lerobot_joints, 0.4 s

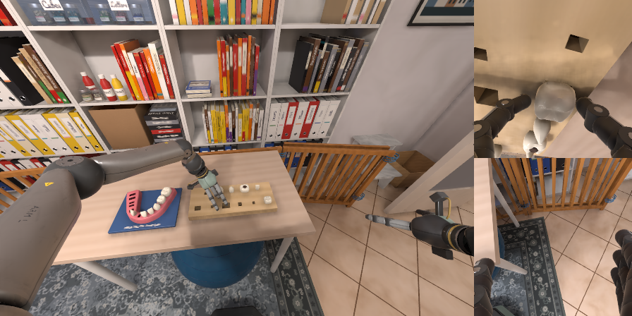R joints 22 134 -75 140 8 -16 -166, 356 -529 962, 67 -14 -73, -15 -99 5, 126, tips 0 -75 145, 23 74 147, 0 74 147, -23 74 147. L joints 83 22 -104 69 -53 10 -27, 640 53 794, 8 -37 -93, 97 23 -1, 49, tips 0 35 145, 23 -103 129, 0 -32 147, -23 -99 132. Torso joints 701. Base. Camera 138 -8 1441, 75 -5 -66, -7 -100 0
{"right_j1.pos": 21.6, "right_j2.pos": 134.5, "right_j3.pos": -74.8, "right_j4.pos": 139.5, "right_j5.pos": 8.4, "right_j6.pos": -15.7, "right_j7.pos": -166.0, "right_grip.pos": 100, "right_thumb_x.pos": 0.0, "right_thumb_y.pos": -75.3, "right_thumb_z.pos": 145.1, "right_index_x.pos": 23.0, "right_index_y.pos": 73.6, "right_index_z.pos": 146.7, "right_middle_x.pos": 0.0, "right_middle_y.pos": 73.6, "right_middle_z.pos": 146.7, "right_ring_x.pos": -23.0, "right_ring_y.pos": 73.6, "right_ring_z.pos": 146.7, "left_j1.pos": 82.5, "left_j2.pos": 21.8, "left_j3.pos": -103.6, "left_j4.pos": 68.7, "left_j5.pos": -52.8, "left_j6.pos": 10.3, "left_j7.pos": -27.3, "left_grip.pos": 39, "left_thumb_x.pos": 0.0, "left_thumb_y.pos": 34.9, "left_thumb_z.pos": 145.4, "left_index_x.pos": 23.0, "left_index_y.pos": -102.6, "left_index_z.pos": 129.0, "left_middle_x.pos": 0.0, "left_middle_y.pos": -31.7, "left_middle_z.pos": 147.0, "left_ring_x.pos": -23.0, "left_ring_y.pos": -98.9, "left_ring_z.pos": 132.5, "t1.pos": 701.4, "forward.pos": 0.0, "left.pos": 0.0, "turn_left.pos": 0.0}

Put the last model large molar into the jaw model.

{"right_j1.pos": 21.6, "right_j2.pos": 134.5, "right_j3.pos": -74.8, "right_j4.pos": 139.5, "right_j5.pos": 8.4, "right_j6.pos": -15.7, "right_j7.pos": -166.0, "right_grip.pos": 100, "right_thumb_x.pos": 0.0, "right_thumb_y.pos": -75.3, "right_thumb_z.pos": 145.1, "right_index_x.pos": 23.0, "right_index_y.pos": 73.6, "right_index_z.pos": 146.8, "right_middle_x.pos": 0.0, "right_middle_y.pos": 73.6, "right_middle_z.pos": 146.8, "right_ring_x.pos": -23.0, "right_ring_y.pos": 73.6, "right_ring_z.pos": 146.8, "left_j1.pos": 82.4, "left_j2.pos": 21.7, "left_j3.pos": -103.6, "left_j4.pos": 68.6, "left_j5.pos": -52.8, "left_j6.pos": 10.2, "left_j7.pos": -27.2, "left_grip.pos": 19, "left_thumb_x.pos": 0.0, "left_thumb_y.pos": 28.5, "left_thumb_z.pos": 145.0, "left_index_x.pos": 23.0, "left_index_y.pos": -102.1, "left_index_z.pos": 129.6, "left_middle_x.pos": 0.0, "left_middle_y.pos": -22.1, "left_middle_z.pos": 146.5, "left_ring_x.pos": -23.0, "left_ring_y.pos": -102.8, "left_ring_z.pos": 128.7, "t1.pos": 701.4, "forward.pos": 0.0, "left.pos": 0.0, "turn_left.pos": 0.0}
